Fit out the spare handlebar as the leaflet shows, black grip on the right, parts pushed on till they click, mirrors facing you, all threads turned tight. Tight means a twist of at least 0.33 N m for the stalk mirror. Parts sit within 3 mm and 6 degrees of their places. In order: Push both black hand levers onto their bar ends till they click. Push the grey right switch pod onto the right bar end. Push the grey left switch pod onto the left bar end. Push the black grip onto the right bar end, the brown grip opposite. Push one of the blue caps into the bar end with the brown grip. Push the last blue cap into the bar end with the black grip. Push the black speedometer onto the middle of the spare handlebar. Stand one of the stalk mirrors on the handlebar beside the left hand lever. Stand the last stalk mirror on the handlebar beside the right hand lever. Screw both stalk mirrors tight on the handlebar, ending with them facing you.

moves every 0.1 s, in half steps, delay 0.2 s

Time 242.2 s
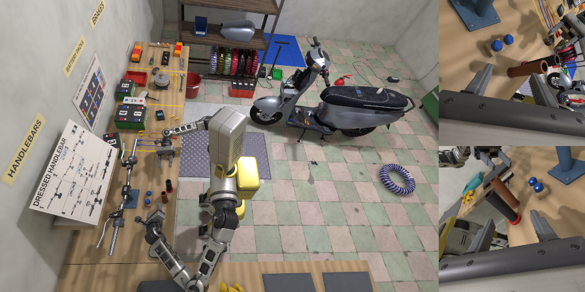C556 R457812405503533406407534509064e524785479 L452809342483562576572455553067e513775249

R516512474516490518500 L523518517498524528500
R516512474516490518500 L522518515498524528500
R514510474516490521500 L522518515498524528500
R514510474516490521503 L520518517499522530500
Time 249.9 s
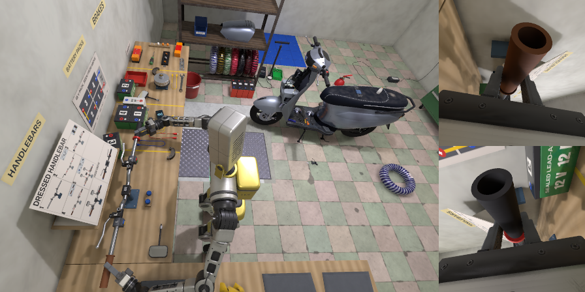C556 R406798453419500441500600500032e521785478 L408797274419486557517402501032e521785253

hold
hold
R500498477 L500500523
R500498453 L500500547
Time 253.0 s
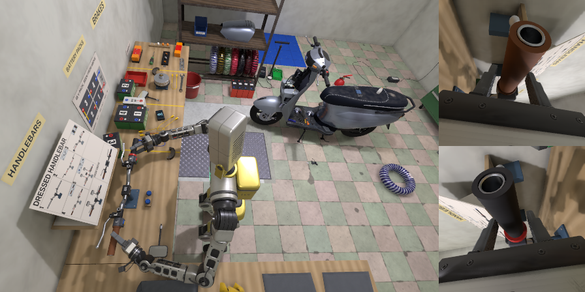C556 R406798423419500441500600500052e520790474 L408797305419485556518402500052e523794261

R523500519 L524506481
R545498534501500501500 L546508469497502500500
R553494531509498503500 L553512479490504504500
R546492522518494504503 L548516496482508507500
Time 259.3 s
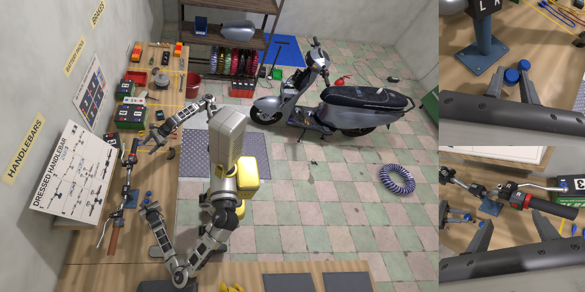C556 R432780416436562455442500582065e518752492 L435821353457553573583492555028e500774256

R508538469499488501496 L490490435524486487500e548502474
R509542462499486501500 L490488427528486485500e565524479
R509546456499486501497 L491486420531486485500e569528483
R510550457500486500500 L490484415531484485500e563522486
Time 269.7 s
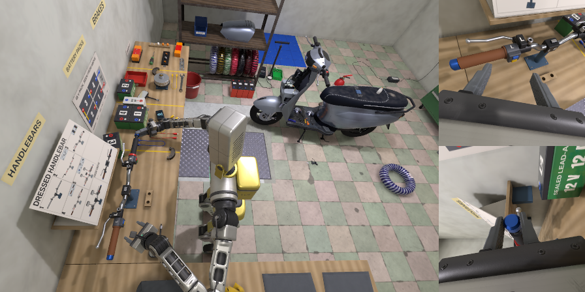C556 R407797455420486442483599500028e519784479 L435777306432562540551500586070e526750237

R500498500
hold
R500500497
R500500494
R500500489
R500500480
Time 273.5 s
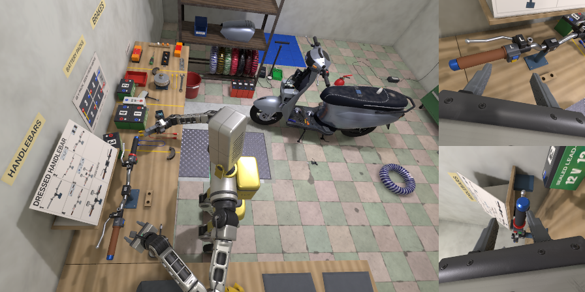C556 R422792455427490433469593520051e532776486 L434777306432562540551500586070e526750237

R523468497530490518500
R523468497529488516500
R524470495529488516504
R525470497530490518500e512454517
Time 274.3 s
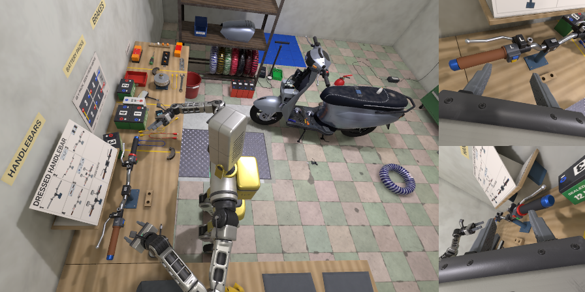C556 R433778454439506421442564550059e537759493 L434777306432562540551500586070e526750237

R523468497529488516500
R523470497530490518500
R523470500530490518504
R523470500529490516500
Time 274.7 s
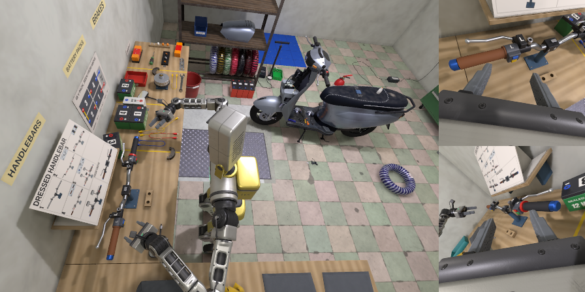C556 R438771453444517419430543557062e541757493 L434777306432562540551500586070e526750237

R523470500527490518500
R524470498527488518500
R523470500529490516504
R523470500531490516500
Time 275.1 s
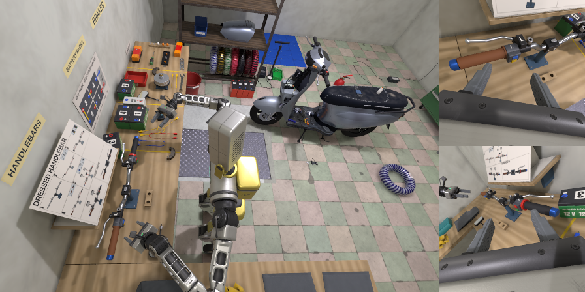C556 R443764453447527420421520558066e544757492 L434777306432562540551500586070e526750237

R520472500529490516500
R511482500516494510500
hold
hold
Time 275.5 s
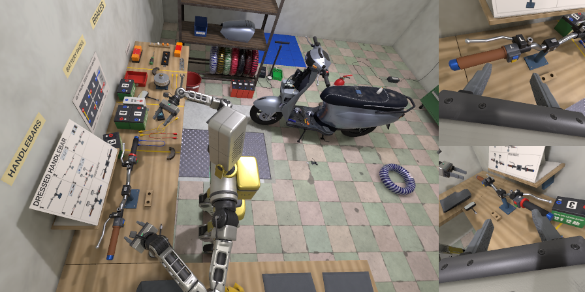C556 R447759453449537423417500556070e545758492 L435777306432562540551500586070e526750237

hold
B500500503
B500500510
B500500521
L501500499 B500500533
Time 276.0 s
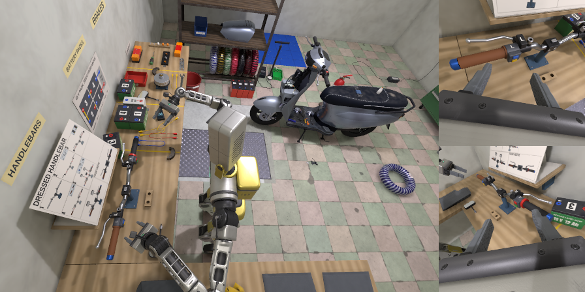C556 R446759452450537422416501554070e543758492 L435777304432562539550500587070e528750236

R499500499 B500500544
L501500499 B500500553
R499500499 B500500561
L501500499 B500500567
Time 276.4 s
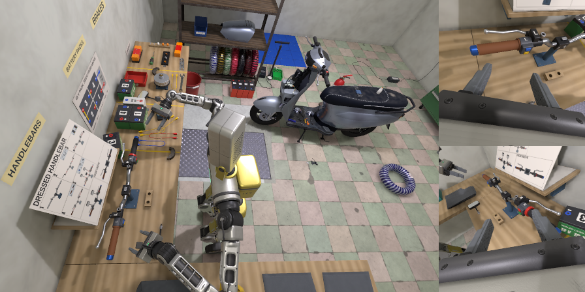C556 R436759438460537416410501543070e527758490 L444777290427562530538500592070e545749235

B500500572
R501500499 B500500576
L500500500500498500500 B500500577
R500500500 B500500576
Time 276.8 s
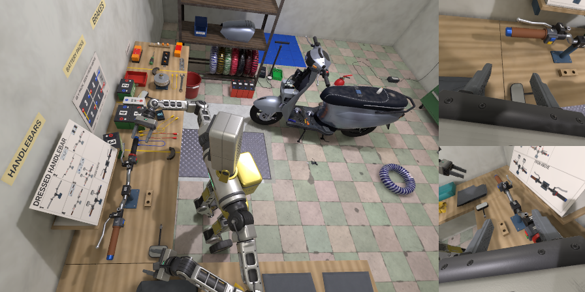C556 R422759411479537409403501522070e500757482 L463777269423562514517500598070e574749237

L500500500500500500500 B500500574
B500500571
B500500565
B500500558
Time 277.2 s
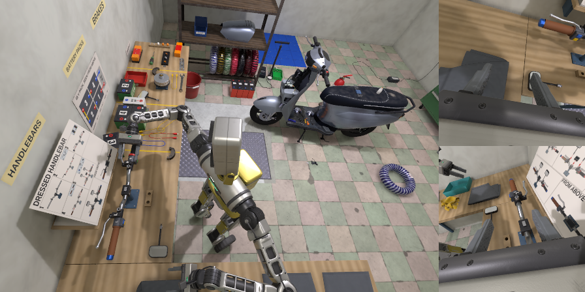C556 R415759381501537407400501499070e474757468 L488777252421562495494500600070e602749246

B500500549
B500500540
R500500503 L499500501 B500500530
L497500500 B500500518
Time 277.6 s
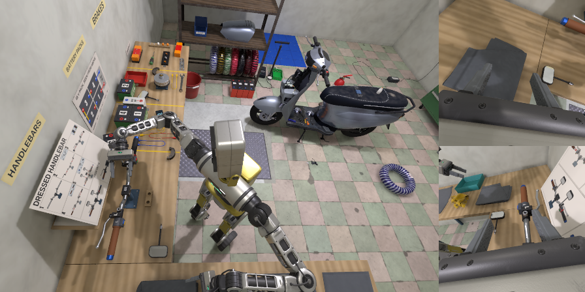C556 R415759360515537408401501484070e459757455 L506777243423562483478500598070e620749255

L497500500 B499500507
R500500503 B494500501
R500500503 L499500501 B484500499
B472500500
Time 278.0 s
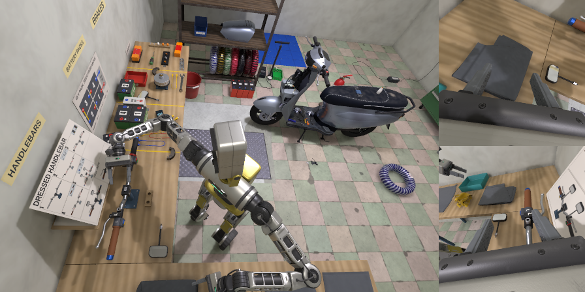C556 R415759356518537409402501481070e457758453 L511777242424562480475500597070e624750258

B460500500
B451500500
B445500500
B440500501
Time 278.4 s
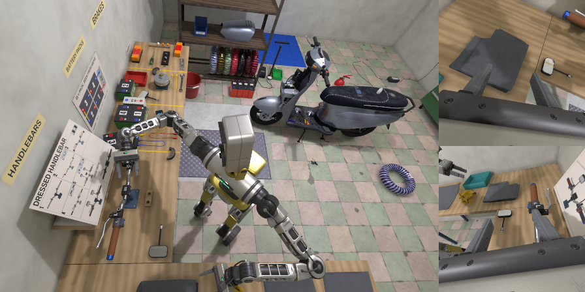C556 R427759368518537409402501481070e469758465 L522777254424562481475500597070e635750270

B436500500
B436500500
B438500500
B441500500
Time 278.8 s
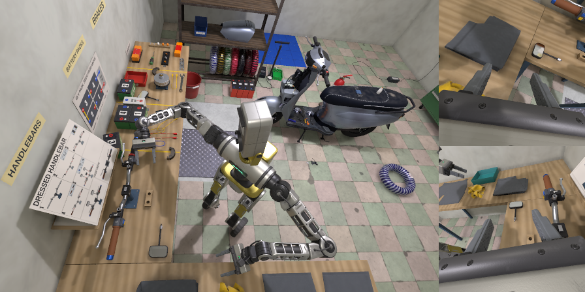C556 R446759388518537409402500481070e488758485 L541777275424562480475500597070e655750290

B447500500
B455500500
B464500500
B475500500
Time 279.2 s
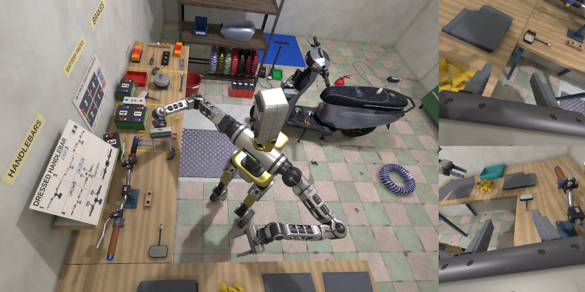C556 R463759406518537409402500481070e504758502 L558777292424561480475500597070e671750307

B486500500
hold
hold
hold
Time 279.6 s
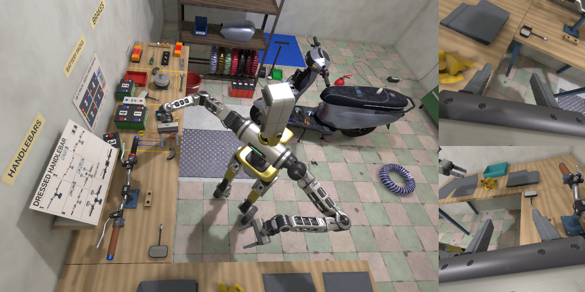C556 R468759411518537409402500481070e509758507 L563777297424562480475500597070e676750313

hold
hold
R492518531504510498503
R483536564506522497506
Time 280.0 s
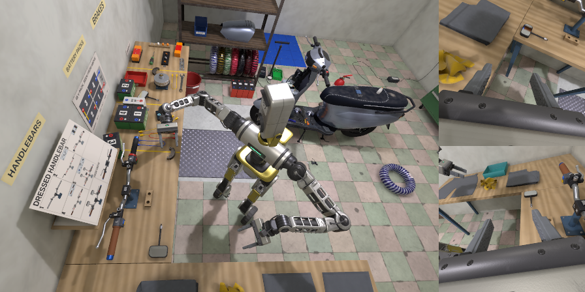C556 R467759411518537409402501481070e509758507 L562777297424562480475500597070e676750312

R478546584507530496500
R478550590508530494504
R476550591510530496500e566524521
R476550591510532496503e563520519
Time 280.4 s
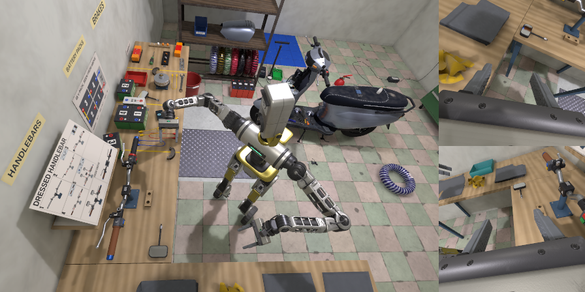C556 R463768427501542409400504501080e522767512 L562777297424562480475500597070e676750312

R476550594510532496500e558534506
R476552594508532494504e552534500
R478552592508532494500
R478550592510530496503
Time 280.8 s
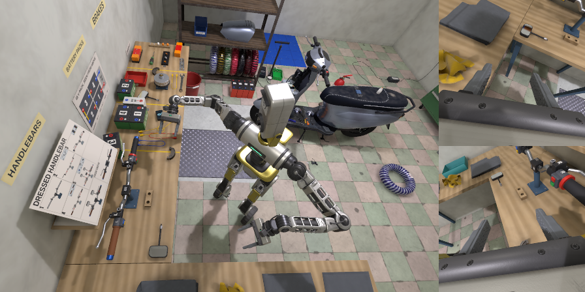C556 R458779448481548414404507525087e535773514 L562777297424562480475500597070e676750312

R476550594510530496500e532524492
R476550594510532496503e529528489
R478552595508532494500e525514497
R478550595508532494504e523502502
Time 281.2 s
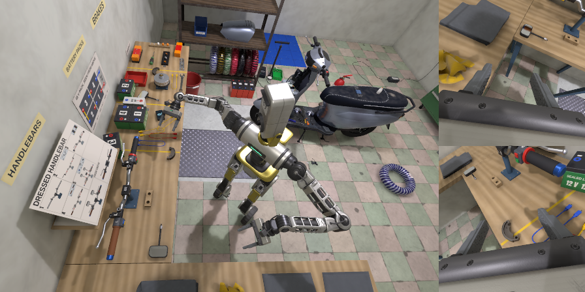C556 R453791469463554425413508548093e543778513 L562777297424562480475500597070e676750312

R478550595510532496500
R479552597510532496503
R479552597510532496500
R479550597510532496504
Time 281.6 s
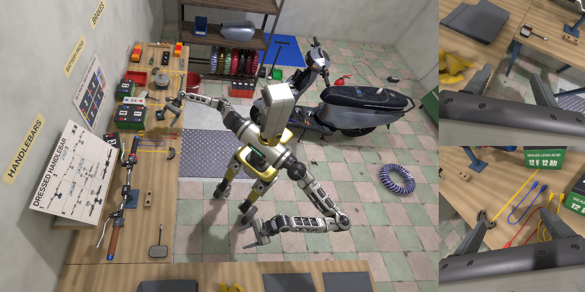C556 R448802490449561439427507568100e547778513 L562777297424562480475500597070e676750312

R479550597510532496500
R479548597510532496503
R479548597510532496500
R482550597508530497503
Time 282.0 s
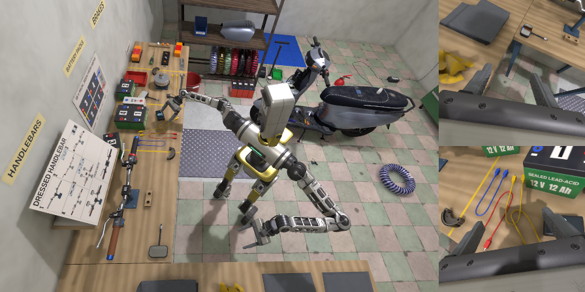C556 R443813512439566457446504584107e546778513 L562777297424562480475500597070e676750312

R483546589507528496500
R485540577507526496500
R490522545506516497500
R497506514
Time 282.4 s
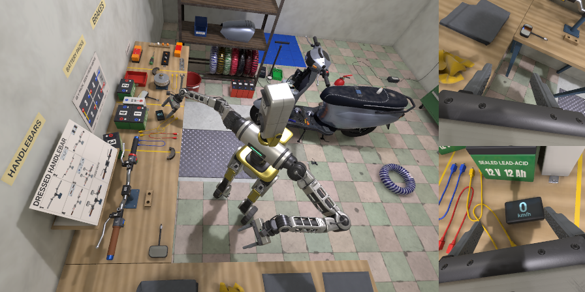C556 R440823531433570475465501594110e540777513 L562777297424562480475500597070e676750312

hold
hold
hold
hold
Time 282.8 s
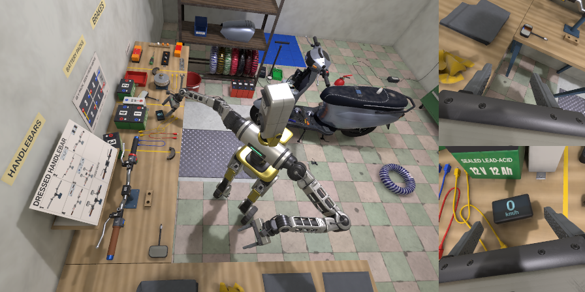C556 R439824533433571477467500595110e540777513 L562777297424562480475500597070e676750312

hold
R499500499
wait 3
R486514495
R471528489
R464534488
R467532488
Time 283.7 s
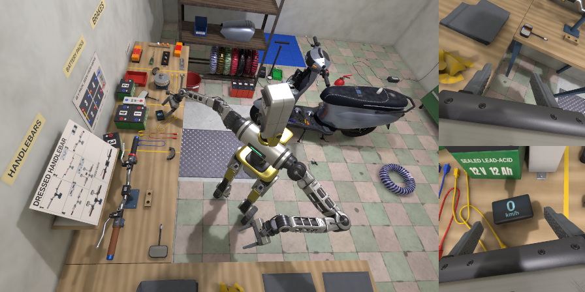C556 R437826532433571477467500594110e536778511 L562777297424562480475500597070e676750312

R471530489
R474526492
R484516496
hold
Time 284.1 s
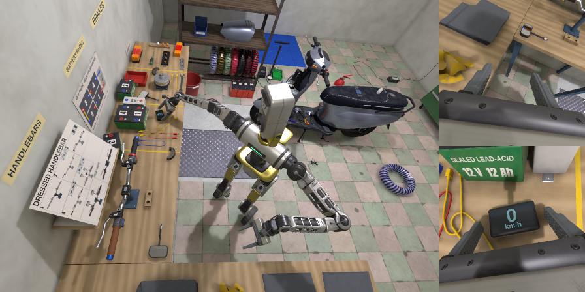C556 R430833530433571477467500594110e527779507 L562777297424562480475500597070e676750312

hold
R501500499500500500460
R500500500500500500460
R500500500500500500460
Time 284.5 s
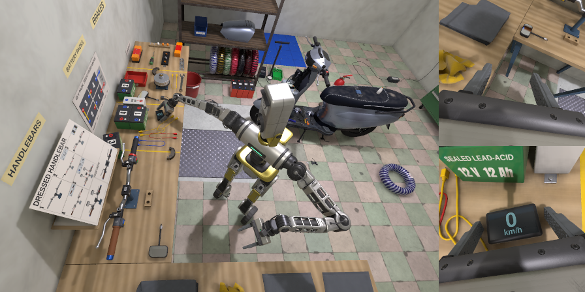C556 R429834529433571477467500594108e527779507 L562777297424562480475500597070e676750312

R500500500500500500490
R500496500500500500490
R500480500500500500490
R500464500
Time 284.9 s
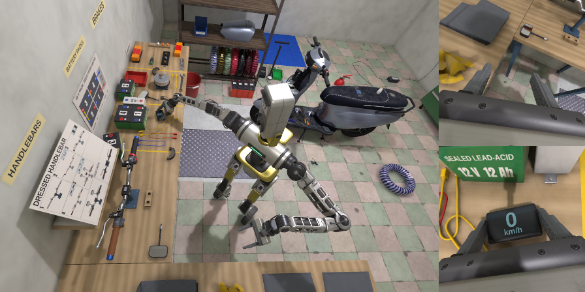C556 R429834529433571477467500594089e527779507 L562777297424562480475500597070e676750312

R500456500
R500456500
R500472500
hold
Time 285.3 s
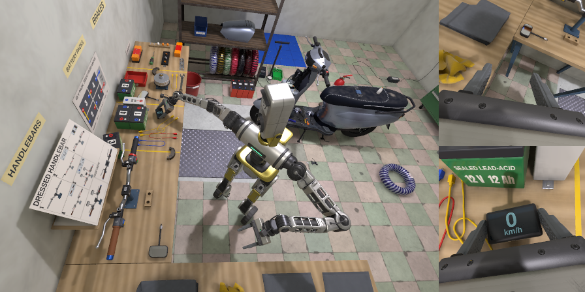C556 R429827529433571477467500595089e530776510 L562777297424562480475500597070e676750312

hold
hold
hold
R513482466497490503500e521512501
R525466430493480504500
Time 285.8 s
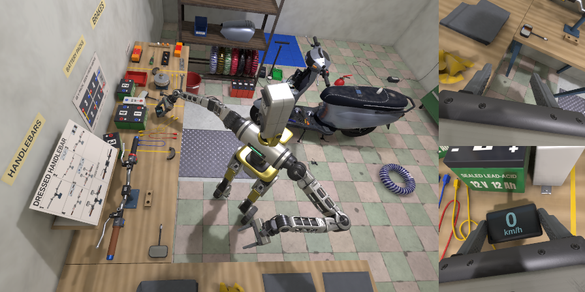C556 R429824529433571477467500594089e530776511 L562777297424562480475500597070e676750312

R531456413493474504500
R533454405493470504500
R535454400490470504500
R535452400490470504500
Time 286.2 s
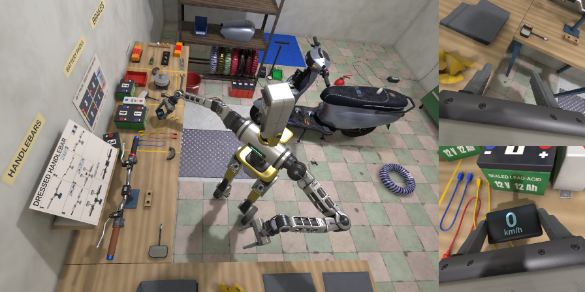C556 R434817515436568464453502588089e539778512 L562777297424562480475500597070e676750312

R535452400490470504500
R536452402492470503500
R536452402492470503500
R536452402492468506500
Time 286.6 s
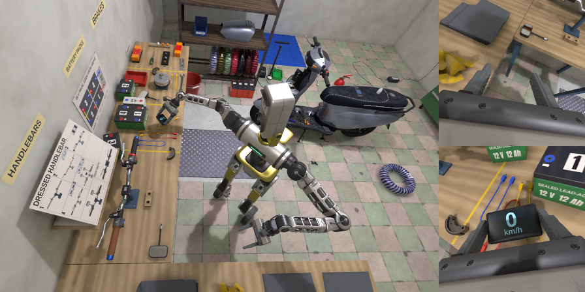C556 R442807493443563447435506576089e545778513 L562777297424562480475500597070e676750312

R536454404492470506500
R536452404490470504500
R538452403490470504500
R538452403492470503500
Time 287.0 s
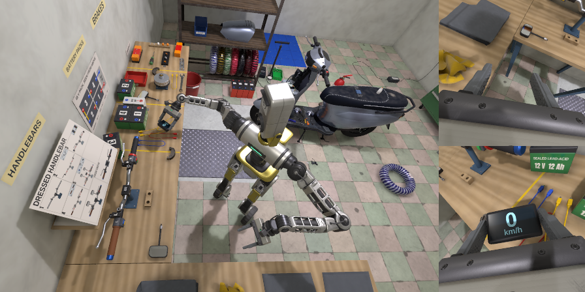C556 R450797472455558432420507559089e545779512 L562777297424562480475500597070e676750312

R538454406492470503500
R538454406492470506500
R536452407492470506500
R538452409492470503500
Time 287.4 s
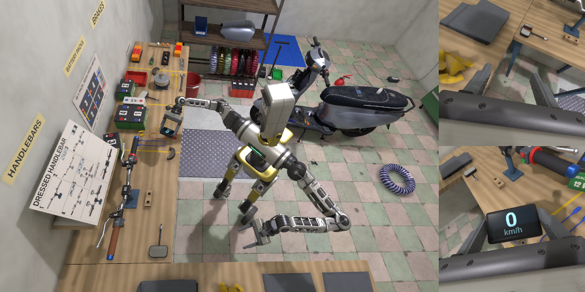C556 R458786451470552420408507539089e541779512 L562777297424562480475500597070e676750312

R539452407492472503500
R539452407492472506500
R538452409492472506500
R538454409492470503500
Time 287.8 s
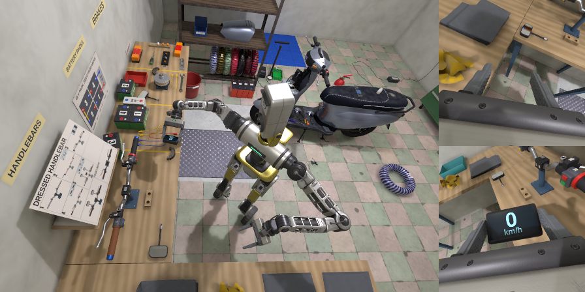C556 R467776430488546412402506517089e531777510 L562777297424562480475500597070e676750312

R538454409492470503500
R538452412490472504500
R535454417492474506500
R530462429493478504500e440448484
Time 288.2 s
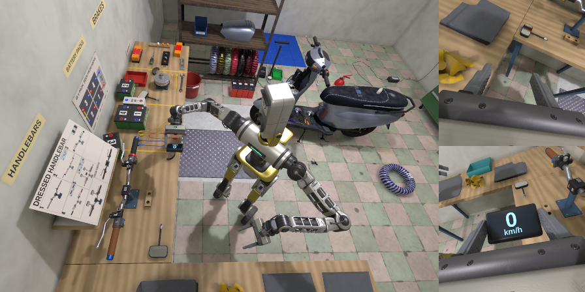C556 R476765410507541409400503494089e516771506 L562777297424562480475500597070e676750312

R518478459496488502500
R504492487497496500500
R499498501
hold
